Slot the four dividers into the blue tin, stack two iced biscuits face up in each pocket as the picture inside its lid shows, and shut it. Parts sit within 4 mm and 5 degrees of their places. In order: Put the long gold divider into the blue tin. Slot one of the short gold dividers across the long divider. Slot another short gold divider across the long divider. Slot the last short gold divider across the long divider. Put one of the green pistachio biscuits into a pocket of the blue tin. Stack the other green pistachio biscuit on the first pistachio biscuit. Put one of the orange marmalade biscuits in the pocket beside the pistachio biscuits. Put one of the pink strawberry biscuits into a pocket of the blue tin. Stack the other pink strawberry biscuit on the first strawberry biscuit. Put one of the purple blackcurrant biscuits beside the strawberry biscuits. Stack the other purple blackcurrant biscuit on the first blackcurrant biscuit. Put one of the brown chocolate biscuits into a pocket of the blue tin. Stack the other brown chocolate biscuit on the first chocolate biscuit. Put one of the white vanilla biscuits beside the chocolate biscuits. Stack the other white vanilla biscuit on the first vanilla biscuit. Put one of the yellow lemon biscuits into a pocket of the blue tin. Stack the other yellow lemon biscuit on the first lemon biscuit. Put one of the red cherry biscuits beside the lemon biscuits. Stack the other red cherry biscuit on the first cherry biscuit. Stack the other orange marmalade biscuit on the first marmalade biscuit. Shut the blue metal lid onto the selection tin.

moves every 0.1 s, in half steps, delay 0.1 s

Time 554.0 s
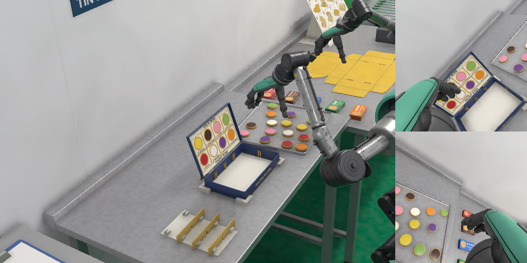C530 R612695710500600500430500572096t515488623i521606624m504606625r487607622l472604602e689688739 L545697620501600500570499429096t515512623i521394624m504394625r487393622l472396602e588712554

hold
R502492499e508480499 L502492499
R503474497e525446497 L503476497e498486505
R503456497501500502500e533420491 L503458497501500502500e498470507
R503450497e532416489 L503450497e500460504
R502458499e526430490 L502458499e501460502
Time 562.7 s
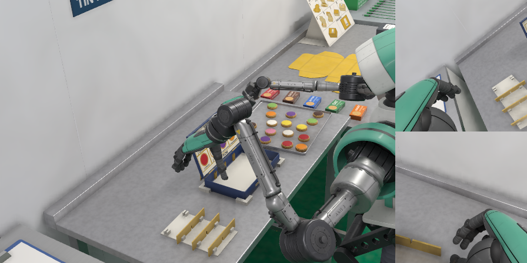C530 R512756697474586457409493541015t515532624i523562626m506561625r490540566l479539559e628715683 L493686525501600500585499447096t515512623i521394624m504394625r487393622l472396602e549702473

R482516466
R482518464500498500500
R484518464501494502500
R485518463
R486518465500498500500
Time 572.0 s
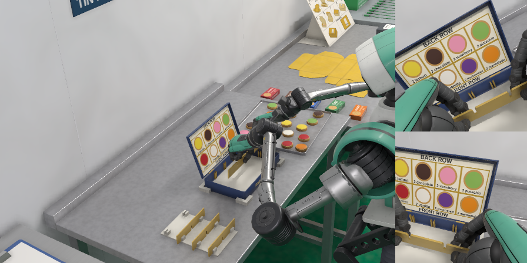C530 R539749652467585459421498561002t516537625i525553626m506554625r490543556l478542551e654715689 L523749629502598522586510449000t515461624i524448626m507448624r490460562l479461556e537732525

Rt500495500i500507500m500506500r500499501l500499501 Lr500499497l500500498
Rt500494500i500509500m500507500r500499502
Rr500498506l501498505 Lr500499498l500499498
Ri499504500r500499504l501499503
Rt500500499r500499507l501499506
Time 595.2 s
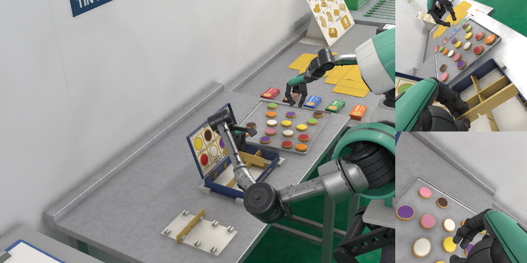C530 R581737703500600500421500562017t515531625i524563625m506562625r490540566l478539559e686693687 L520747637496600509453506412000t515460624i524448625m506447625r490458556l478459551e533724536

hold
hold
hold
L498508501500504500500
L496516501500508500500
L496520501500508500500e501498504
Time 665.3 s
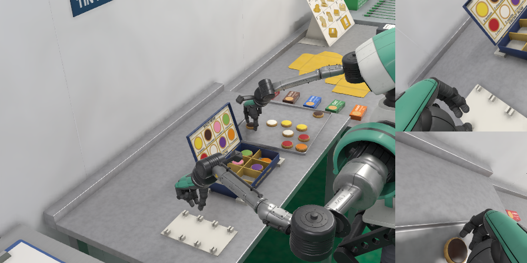C530 R539765717500600500465500594034t515513624i515580625m506543574r490540566l479539559e632697689 L485737556500600500560500420014t515468624i523438626m507439625r490460566l479461559e551694470

Rt500506500i500495500m500500498r500500499l500500499
Rt500506499i500495499m500500497r500500497l500500497
Rm500500497
R500498500t500507499i500495499m500500497r500500497
R500492500m500500497r500500497l500500498
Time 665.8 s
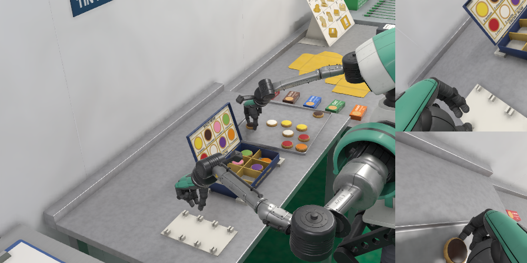C530 R539765717500600500465500594026t515517624i515574625m506543571r490540563l479539557e632697689 L485738556500600500560500420014t515468624i523438626m507439625r490460566l479461559e551694470

R501476497i501496500m500500497l500501498
R502462488m500500497r500501498
R505460457i501495500l500501498
R507466424
R509476404
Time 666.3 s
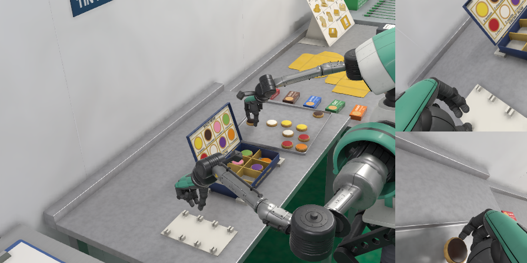C530 R539758711499600500465500594026t515519624i515575625m506544567r490541560l478540554e633694689 L485737556500600500560500420014t515468624i523438626m507439625r490460566l479461559e551694470

R508484396
R507488392499502498500
R504488391
R497490389
R489492390499502498500
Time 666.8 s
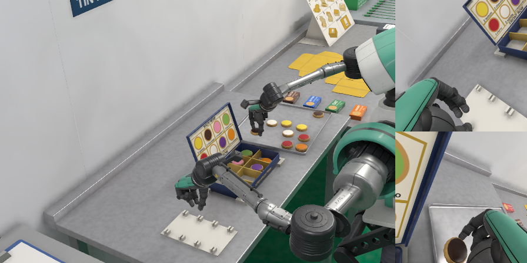C530 R541754684500600501466499594025t515519624i515575626m506544567r490541560l478541553e632693689 L485737556500600500560500420014t515468624i523438626m507439625r490460566l479461559e551694470

R479492392
R467494395
R456496399
R447498405499502498500
R439500410
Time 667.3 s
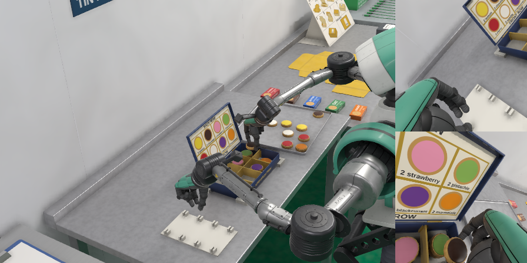C530 R533753657500600501467500594025t515519624i515575626m506544567r490541560l478541553e615693681 L485737556500600500560500420014t515468624i523438626m507439625r490460566l479461559e551694470

R432500415498502501500
R429502423t501505500m500501500r499501499
R431502433
R443502447501500502500
R460500464
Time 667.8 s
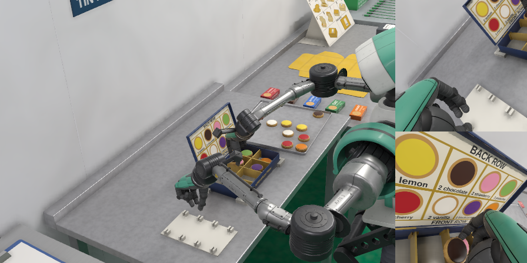C530 R516753637501600500468501595026t515518625i515574626m506544566r490542559l478541553e596695661 L485738556500600500560500420014t515468624i523438626m507439625r490460566l479461559e551694470

R480500482
hold
hold
hold
R499516503500502500500
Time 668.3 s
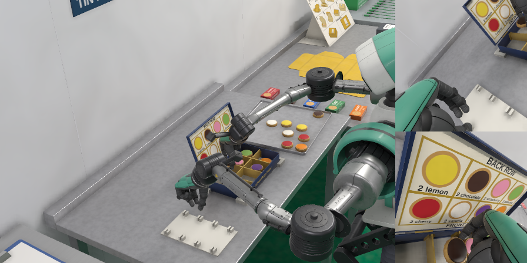C530 R512753633500600500468500595026t515519625i515574626m506544567r490542559l478541553e592695655 L485737556500600500560500420014t515468624i523438626m507439625r490460566l479461559e551694470

R499534503
R501542502
R501536502500502500500t500504499i500496499
R501524502t500501500i500499500
Rt500499500i500501500
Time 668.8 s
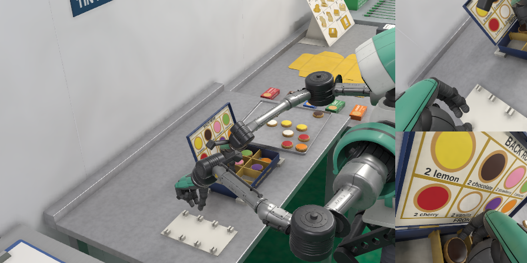C530 R512762634501600500470500595026t515518624i515574625m506544567r490542559l478541553e592698653 L485738556500600500560500420014t515468624i523438626m507439625r490460566l479461559e551694470

Rt500499500i500502500
Rt500498500i500503500
hold
Ri500503500
Ri500504500
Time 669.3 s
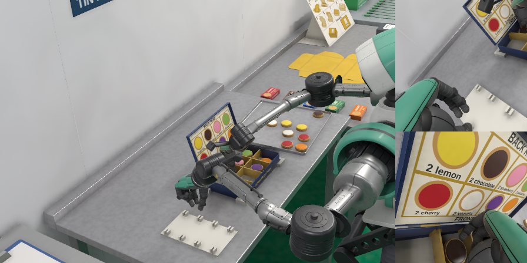C530 R512762633500600500470500595029t515516625i515575625m506544567r490542559l478541553e592699653 L485737556500600500560500420014t515468624i523438626m507439625r490460566l479461559e551694470

hold
Ri500505500
hold
R501496502i500506500
R501476504i501506501
R506456509t500497500i501507500
R530458531500496500500i500506500m500499503r500500502l500499502
R559474558500494500500i499503500m500499505l500499504
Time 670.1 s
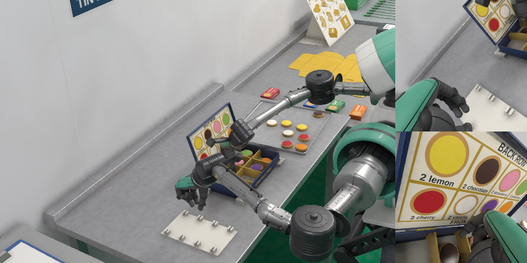C530 R512757634500600500470500595033t515515625i516581626m506544567r490542559l478541553e592697655 L485738556500600500560500420014t515468624i523438626m507439625r490460566l479461559e551694470

R578486577500494500500i499498500m500500506
R584492583500494500500m500500504r500500502l501499504
R584494583499494498500i500497500m500500503
R584496583499494498500r500500502l501500502
R584496583499494498500r500500502
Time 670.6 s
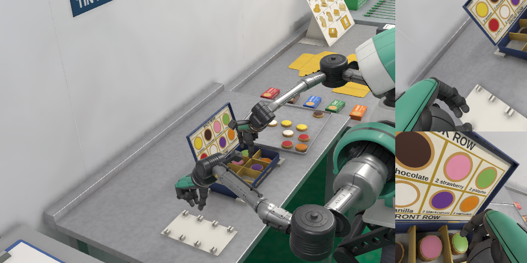C530 R531753653500600501465499594035t515512625i515582626m506544573r490542562l479539558e610692677 L485737556500600500560500420014t515468624i523438626m507439625r490460566l479461559e551694470

R584496583500494500500
R584496583500494500500
R584498583499492498500r500499501
R584498583501492497500
R584498583502494499500
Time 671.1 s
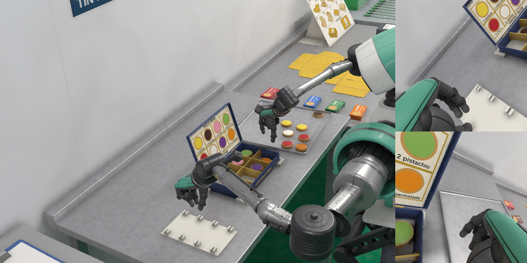C530 R552752675500600500459500591035t515512625i515581626m506543574r490542564l479539559e639691691 L485738556500600500560500420014t515468624i523438626m507439625r490460566l479461559e551694470

R584500583500494500500r500499501
R584502583499494498500
R584504583499494498500
R582506584500494500500
R582506584500494500500
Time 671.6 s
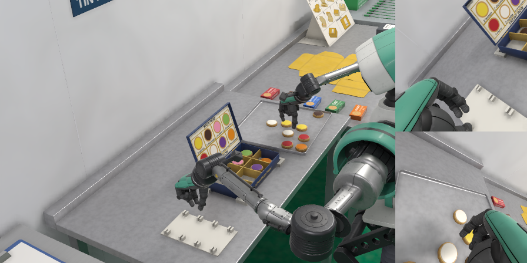C530 R574753696500600500454500589035t515512625i515581626m506543574r490540566l479539559e669691692 L485737556500600500560500420014t515468624i523438626m507439625r490460566l479461559e551694470

R584506583500494500500
R584506583500494500500
R583506581500494500500
R581506580502494499500
R575506576503494501500
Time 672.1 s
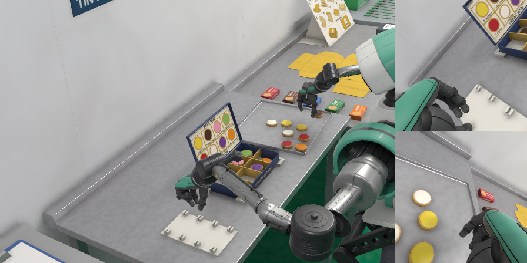C530 R596755718500600500448500586035t515512625i515581626m506543574r490540566l479539559e693692684 L485737556500600500560500420014t515468624i523438626m507439625r490460566l479461559e551694470

R557514557e533504481
R538520537500498500500e517506489
R517514517e507504497
Re503500501
hold
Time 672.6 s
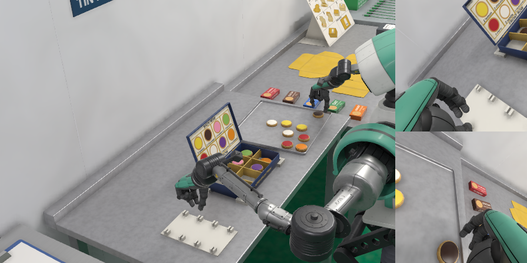C530 R609758731500600500446500584035t515512625i515581626m506543574r490540566l479539559e701693679 L485737556500600500560500420014t515468624i523438626m507439625r490460566l479461559e551694470

hold
R497516499
R497530499
R498536501
R498530501
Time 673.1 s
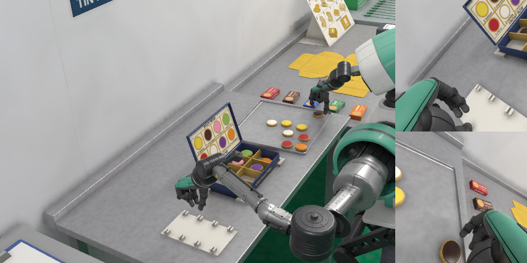C530 R609761731500600500446500584035t515512625i515581626m506543574r490540566l479539559e700693680 L485737556500600500560500420014t515468624i523438626m507439625r490460566l479461559e551694470

R499520498
hold
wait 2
R501502502t500502500i500497500
R501504502t500508500i500492500
Rt500502500i500499500
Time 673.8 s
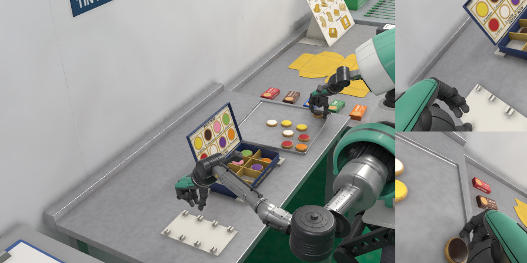C530 R608765731500600500446500584034t515513625i515580626m506543574r490540566l479539559e699693680 L485737556500600500560500420014t515468624i523438626m507439625r490460566l479461559e551694470

Rt501508499i501495499m500500498r500500499l500500499
Rt501508499i501495499m500500497r500500497l500500497
Rm500500497
R499500503i500496500m500500497r500500497
R498494501m500500497r500500497l501501498
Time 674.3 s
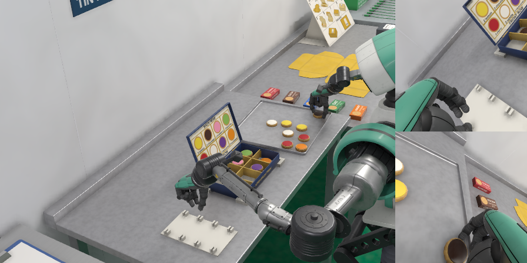C530 R608765731500600500446500584027t515517624i516574625m506544571r490540563l478539557e699693680 L485737556500600500560500420014t515468624i523438626m507439625r490460566l479461559e551694470

R497476497t500506500i500496500m500500497l501501498
R489460489i500495499m500500497r500501498l500501498
R467460466500502500500t500506499i500494499
R442470441500504500500t500506499i500493499r500501499l500500499
R423480425500506500500
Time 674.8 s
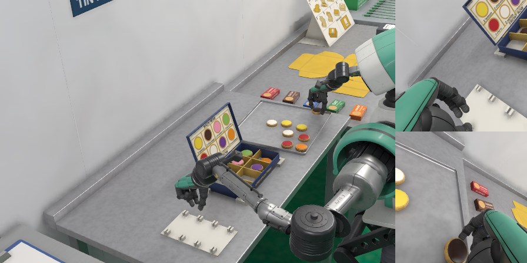C530 R605759728500600500446500584025t515519625i515574625m506544567r490541560l478540554e698693681 L485737556500600500560500420014t515468624i523438626m507439625r490460566l479461559e551694470

R417486421500508500500
R417488419500506500500
R418490418500506500500e420494536
R420490417500506500500e407488532
R418488418500506500500
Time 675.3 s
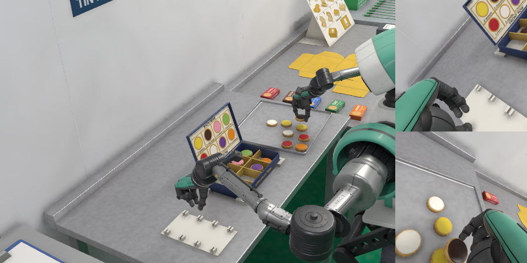C530 R585755708500600501451499587025t515519624i515574625m506544567r490541559l478540554e682693689 L485737556500600500560500420014t515468624i523438626m507439625r490460566l479461559e551694470

R418492416497506499500
R418492416497506499500
R418492418500506500500
R418494418500506500500
R418496418500506500500
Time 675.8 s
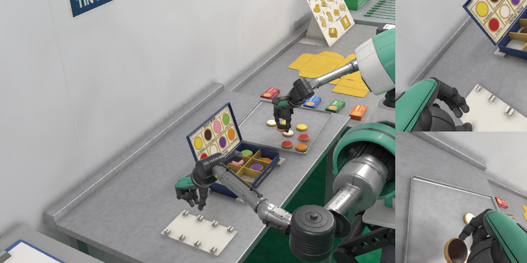C530 R564753686500600500456500590025t515519624i515574625m506544567r490541559l478540554e654691693 L485738556500600500560500420014t515468624i523438626m507439625r490460566l479461559e551694470

R418498416500506500500
R418498416500506500500
R418498418500506500500
R420500417498506501500
R420502417499506503500
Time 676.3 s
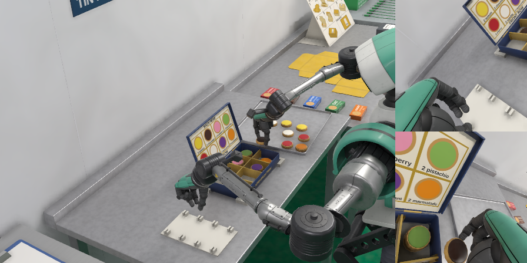C530 R542752665501600501462500592025t515519624i515574625m506544567r490541559l478540554e624692686 L485737556500600500560500420014t515468624i523438626m507439625r490460566l479461559e551694470

R418502418501506502500
R419502420500506500500
R421500419500506500500
R428500425501506502500t499506499i501494499
R442500439
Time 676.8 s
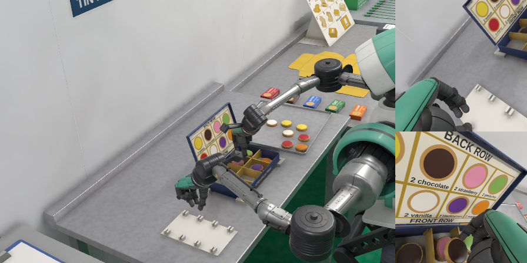C530 R521753643501600500467500595025t515519624i515574625m506544567r490541559l478540554e600694666 L485738556500600500560500420014t515468624i523438626m507439625r490460566l479461559e551694470

R460500458501502502500
R479500480
R493500494
hold
hold
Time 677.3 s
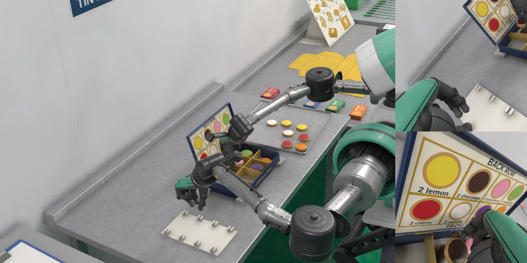C530 R512753633501600501469499595025t514518624i515574625m506544567r490541559l478540554e592695654 L485738556500600500560500420014t515468624i523438626m507439625r490460566l479461559e551694470

R499516503
R499532503
R501540502498500501500
R501536502t501505500i501496500
R501522502t500502500i500499500
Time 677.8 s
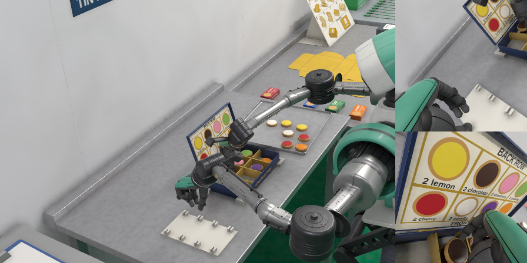C530 R511759633500600500469500595025t514518624i515574625m506544567r490541559l478540554e592697653 L485738556500600500560500420014t515468624i523438626m507439625r490460566l479461559e551694470

R500508500t500499500i500501500
R500502500t500499500i500501500
Rt500498500i500502500
hold
Rt500499500i500502500
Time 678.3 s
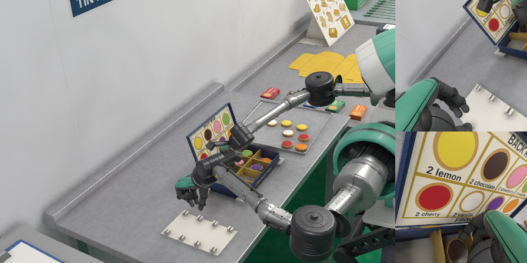C530 R511762633500600500469500595028t513517624i515575625m506544567r490541559l478540554e592699653 L485737556500600500560500420014t515468624i523438626m507439625r490460566l479461559e551694470

Ri500503500
hold
R500496500
R501474502i500503500
R506454509t500499500i500505500
R530456531t501497500i500505500m500500503r500500502l500500502
R558472559i500503500m500500505r500499504
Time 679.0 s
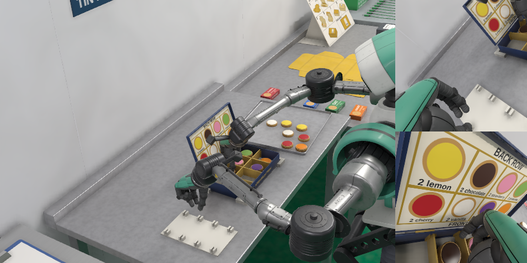C530 R512756635500600500469500595031t513515624i515579625m506544567r490541559l478540554e592696655 L485738556500600500560500420014t515468624i523438626m507439625r490460566l479461559e551694470

R576486578t501498500i500501500m500500506r500499505
R582492584r500499504l500500502
R583494586r500500502
R583496586m500500501r500500501l500500502
R582498584m500500501r500500501
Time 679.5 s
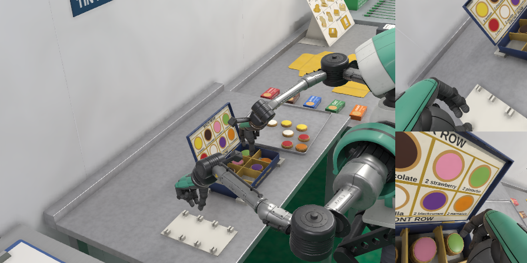C530 R532753655499600500469500595034t514513624i515581625m506543573r490540565l478540557e609692676 L485738556500600500560500420014t515468624i523438626m507439625r490460566l479461559e551694470

R582502584
R583504586l501500501
R583506586
R582506584502500499500l500499501
R582508584l500499501
